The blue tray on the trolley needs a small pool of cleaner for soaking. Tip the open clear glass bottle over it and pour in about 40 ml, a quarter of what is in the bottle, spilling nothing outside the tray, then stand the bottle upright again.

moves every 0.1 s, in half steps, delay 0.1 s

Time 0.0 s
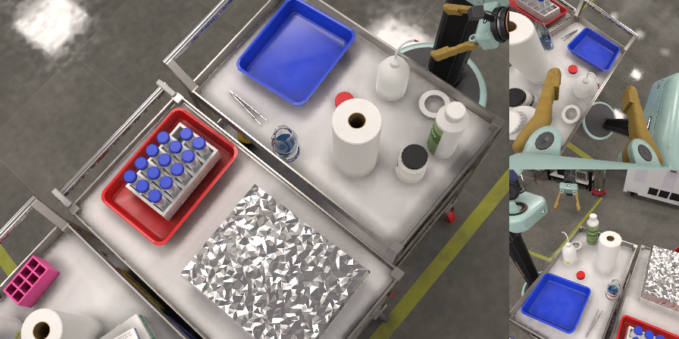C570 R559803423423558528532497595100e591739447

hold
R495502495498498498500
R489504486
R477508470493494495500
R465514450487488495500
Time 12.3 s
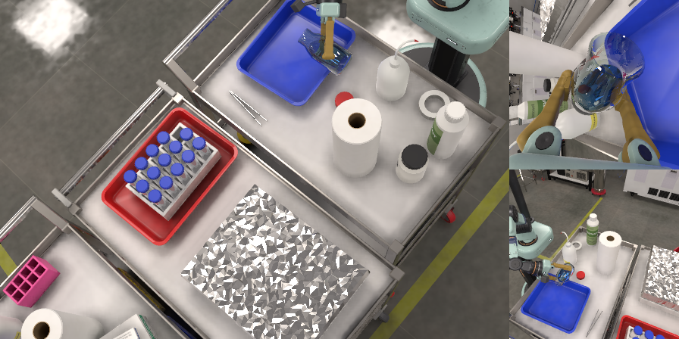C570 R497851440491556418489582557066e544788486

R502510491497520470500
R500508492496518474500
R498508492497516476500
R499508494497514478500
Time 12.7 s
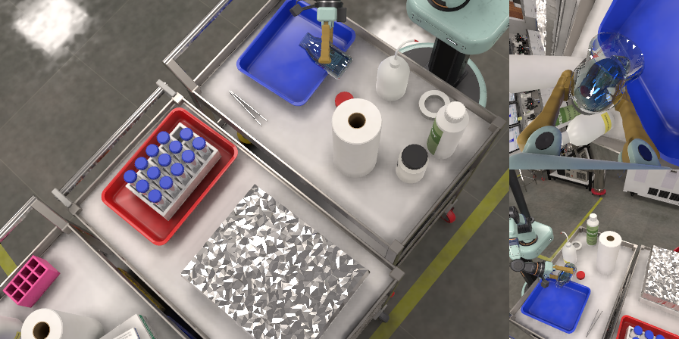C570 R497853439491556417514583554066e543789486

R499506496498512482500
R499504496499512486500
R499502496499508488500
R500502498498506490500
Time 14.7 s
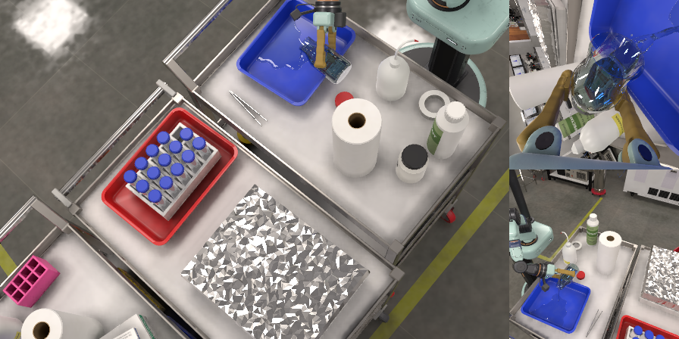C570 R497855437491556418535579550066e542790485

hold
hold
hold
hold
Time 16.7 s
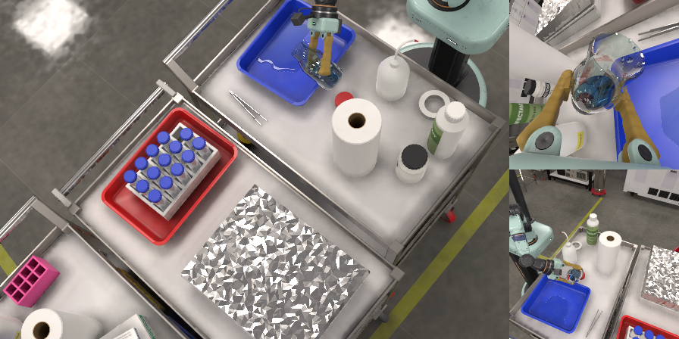C570 R490848427481556419454567558066e544788481

R458492409510500535500
R457494407512502534500
R456494409512500534500
R456496413514500534500
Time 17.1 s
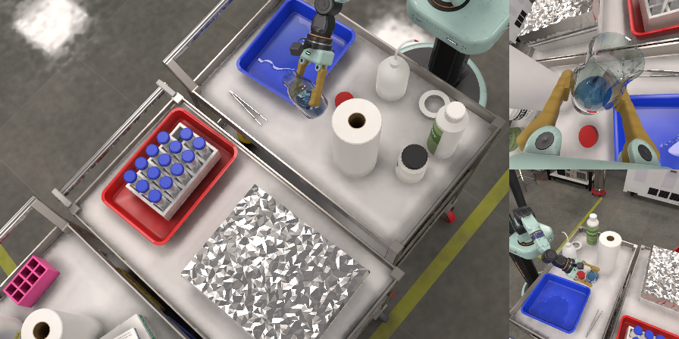C570 R481847407468557424439548563066e543791471

R458498421513498532500
R462502430515496531500
R465510444515494531500
R468518456515492530500
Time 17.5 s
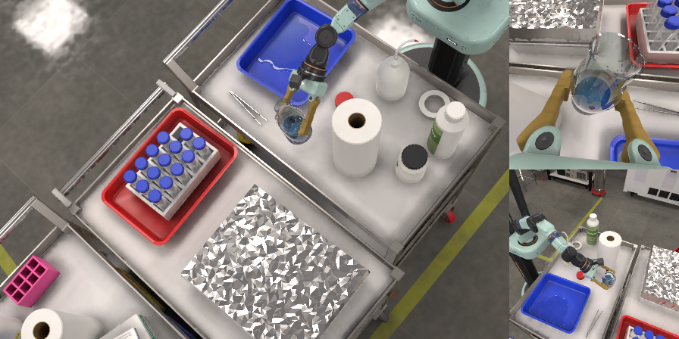C570 R472849391457557430428524565066e540800460

R472520473516490527500
R477520487516488525500
R487530497510490516500
R494542501504494507500
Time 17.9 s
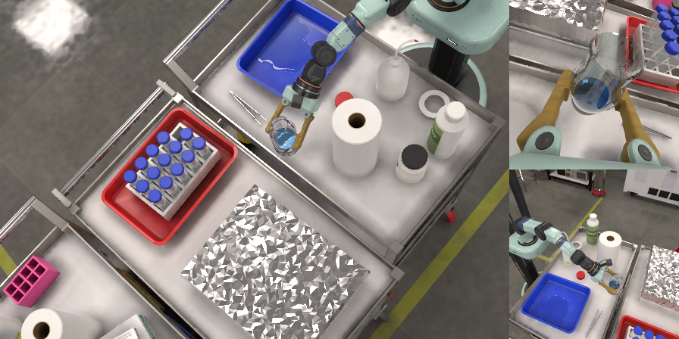C570 R467854386451556433420503560066e537810455

R498546502
R500544502
R500536502
R500526502
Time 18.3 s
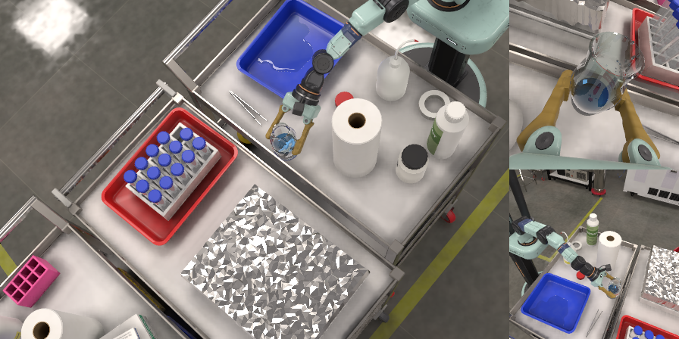C570 R466864386452556433419501559066e535816454

R502516502
R502510502
hold
R500502500502500500500
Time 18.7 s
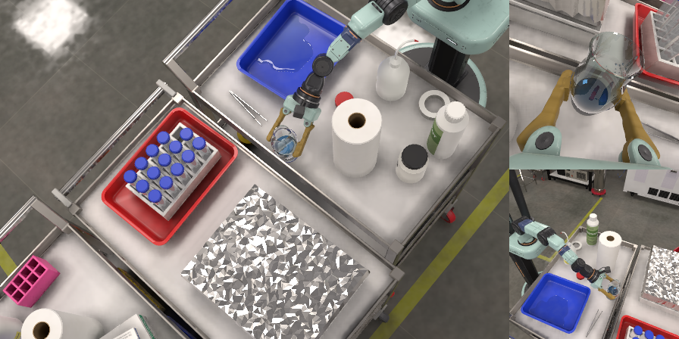C570 R467867386451556433419501559066e535818454

R500502500
hold
R500500500
hold
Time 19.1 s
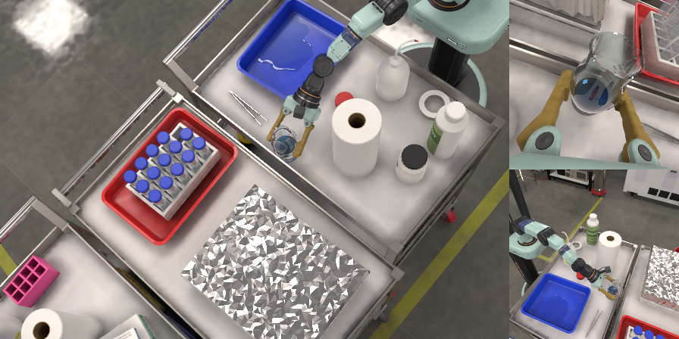C570 R467867386451556433419500559066e535818453

hold
hold
hold
hold
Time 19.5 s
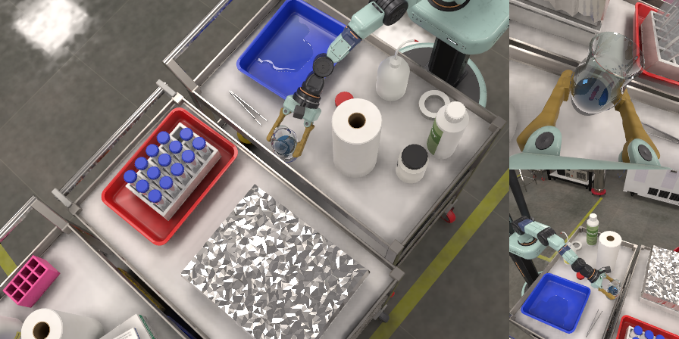C570 R467867386451556433419500559066e535818453

hold
hold
R500498500500500500534
R500500500
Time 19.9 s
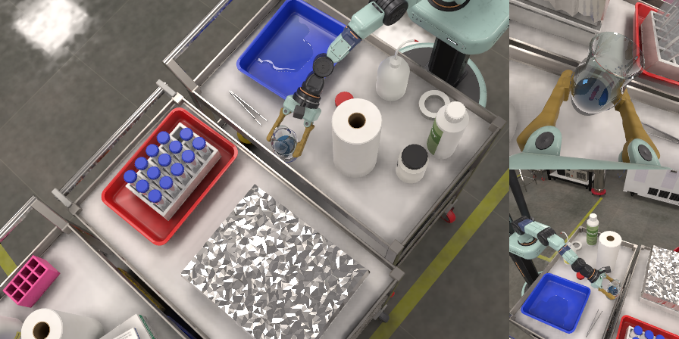C570 R467867386451556433419500559066e535818453

hold
hold
hold
hold
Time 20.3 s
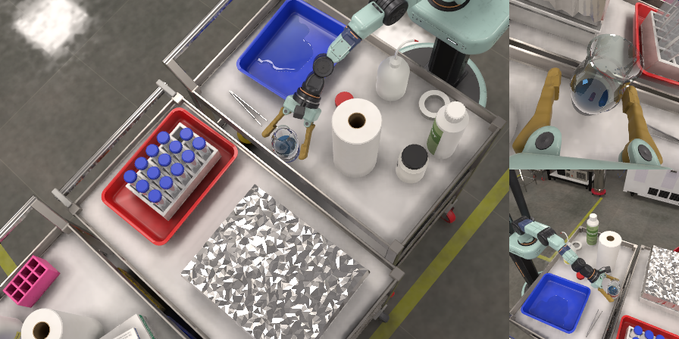C570 R467867386451556433419500559100e535818453

hold
R503494503
R506484507
R509466514
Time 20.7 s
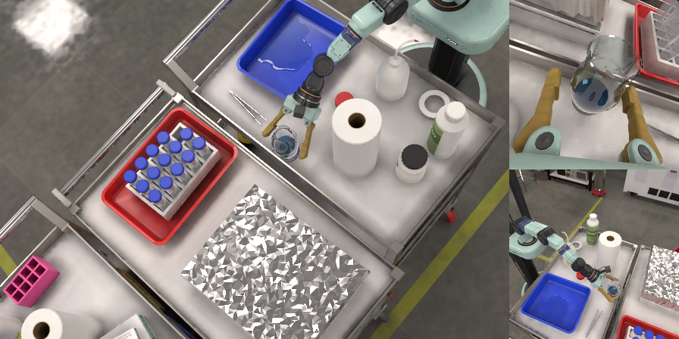C570 R467866386451556433419500559100e535817454

R515446521
R521432528
R521426530
R521424530
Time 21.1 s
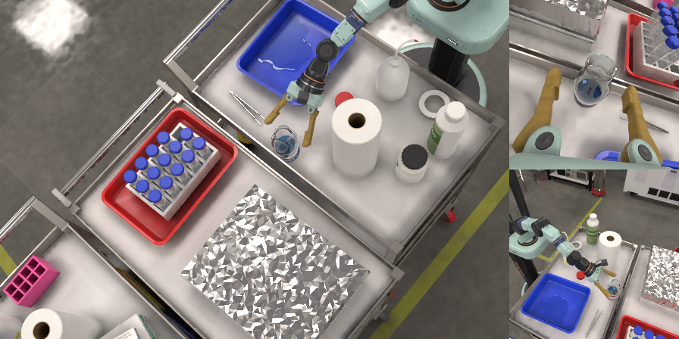C570 R470854391451556433419500559100e538806457

R521424530
R520428526
R518436525
R513452520
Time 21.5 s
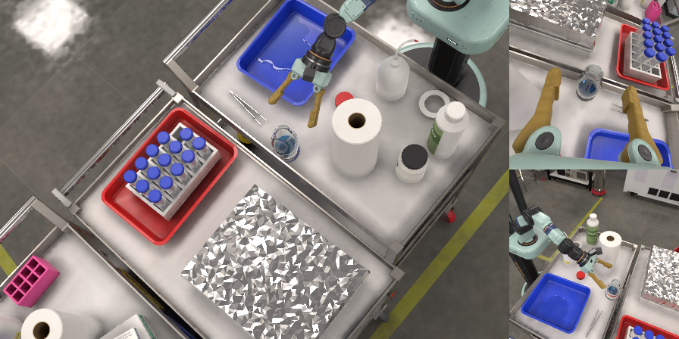C570 R475838397451556433419500559100e544793462

R507470513
R503484505
R502494502
hold
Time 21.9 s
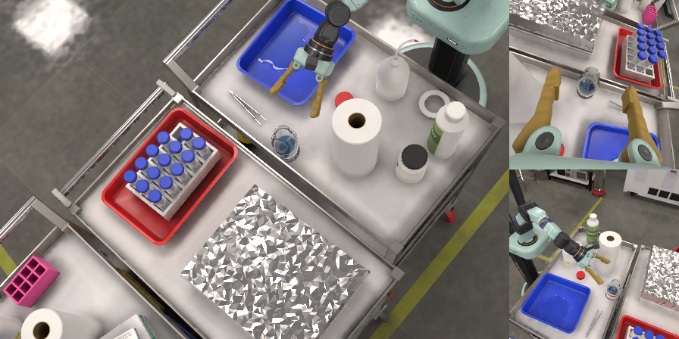C570 R476832399451556433419500559100e547789465

hold
hold
hold
hold
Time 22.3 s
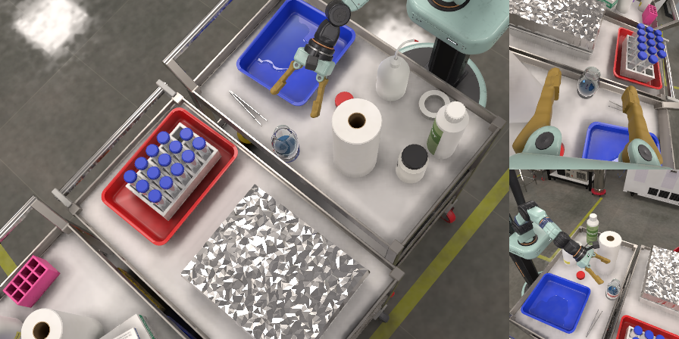C570 R476832399451556433419500559100e548789465

hold
hold
hold
hold
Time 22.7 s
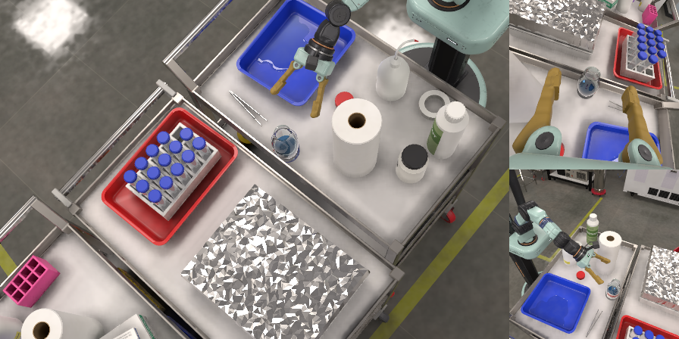C570 R476832399451556433419500559100e548789465

hold
hold
hold
hold
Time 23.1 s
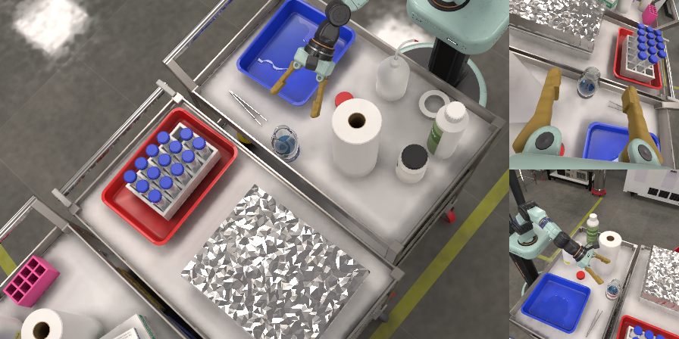C570 R476832399451556433419500559100e548789465

hold
hold
